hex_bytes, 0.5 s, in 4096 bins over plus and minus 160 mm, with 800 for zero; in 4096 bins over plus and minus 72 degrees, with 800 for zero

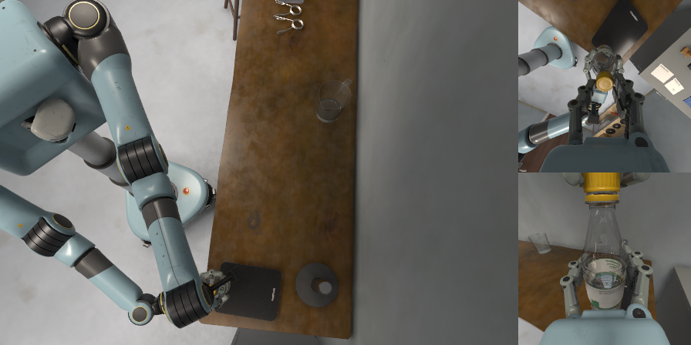R -110 978 -52, 96 0 27, 27 1 -96, 56. L -137 878 -62, 1 100 2, 50 1 -87, 30. Camera 1233, -1 96 27, 100 1 0

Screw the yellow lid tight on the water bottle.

80080080080080080085A7FF7FB7F97FE8017FF4D8
